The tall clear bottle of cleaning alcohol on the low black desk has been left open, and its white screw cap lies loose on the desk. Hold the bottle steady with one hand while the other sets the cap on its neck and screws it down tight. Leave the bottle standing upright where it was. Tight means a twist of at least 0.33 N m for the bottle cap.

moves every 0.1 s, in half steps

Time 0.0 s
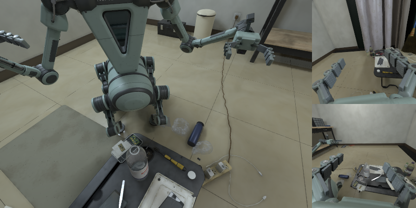C545 R409540331594513469467528410116e360597403 L578558362470507405405497530116e550594479

L500500500500500500460
R504506498 L496506495502500499460
R512518497499502503500 L491516489506500498460
R525538493497504503500 L482532477510498498500
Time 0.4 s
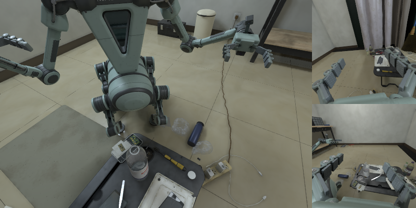C545 R411543330594513468465527410116e361598404 L576560360470510405404497529116e550594479

R539558490496504506500 L474550465516498497500
R549574488497506508500 L466566456522498495460
R555580487497508508500 L462572451523496492460
R555582487495508509500 L459574450525496492466
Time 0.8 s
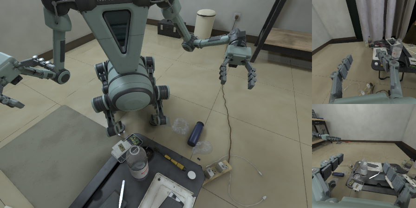C545 R422559327591517463460523411116e369604412 L568574350473526407404497527075e553593479

R555584485495506509500e550522541 L459574450525498493500
R555584485497506508500e552520541 L459574450525498493500
R556584484497508508500e548516540 L459576450525496493500
R555584487495508509500e543514540 L459576450525496493500
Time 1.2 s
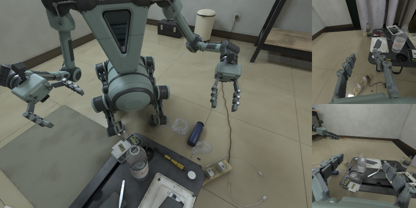C545 R434577324588521458454517413116e380608421 L559591339477545413403497524056e558591472

R555584487495508509500e544512536 L460574447525496493500e502518438
R555584485496508511500e545508533 L461574449525496493500e474536424
R556584484498508510500e519502529 L461574449525498493500e441552412
R555584485497508508500e504498524 L458574448525498493500e418556405
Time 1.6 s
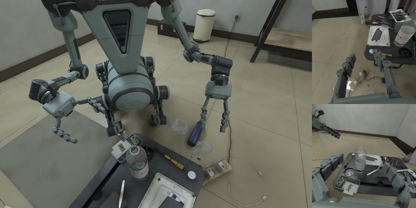C545 R447596320584525452449511415116e388610429 L551608328482561423402498522056e552599456

R555584485495508509500e494498518 L458574448524496494500e406548403
R555584487495508509500e500498511 L459574450523496492500e401538406
R555584485497508508500e499500503 L459574450525496492500e400524408
R553582486497506508500e503500497 L460570452525496493500e413510413
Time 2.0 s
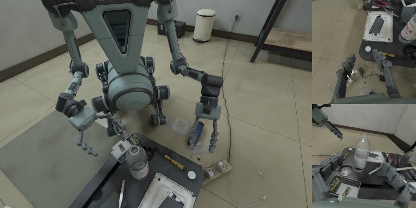C545 R459614317580528447444504418116e388609431 L541624316487575435402499519056e531607436

R549578488497506508500e498500490 L461566456524498494500e444498430
R537562491497506508500e494500487 L470552465517498495500e465494450
R523540492498504505500 L482532477509498496500e471496467
R511520495 L491516489506498498500e480498483
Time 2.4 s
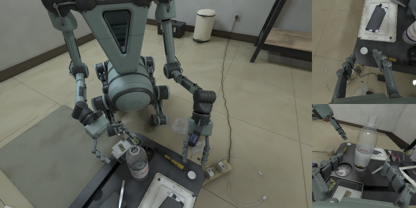C545 R467626316577530444441500419116e389610429 L536634310490583444402500518056e521606423

R504510498
R501504497 L499502498
hold
hold
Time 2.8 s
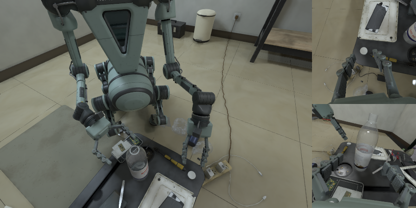C545 R467626315577531444441500419116e389610429 L535635309491583445401500517056e520606422

R500500500500502500480 L499500498500500500494
R508502494e499502492 L499510494
R520506485500500500500e496502476 L499520487
R535514474e502502460 L498534481
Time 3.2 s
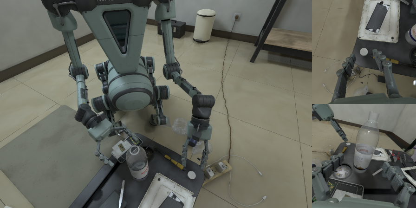C545 R470627313576531443440500420110e389610426 L535638307491583445401500517056e520606421

R547516467e508502449 L497544477
R545516468e506500447 L498542479
R538514473e512500458 L498532481
R530512478e513500468 L498524486
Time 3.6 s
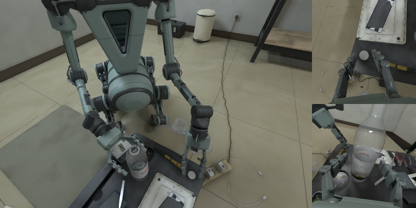C545 R480631306577531443441500420096e391610416 L535646303490583445401500517050e519605418

R522508484e507500475 L498520490
R509504492e500498485 L499510494
hold
R500500500
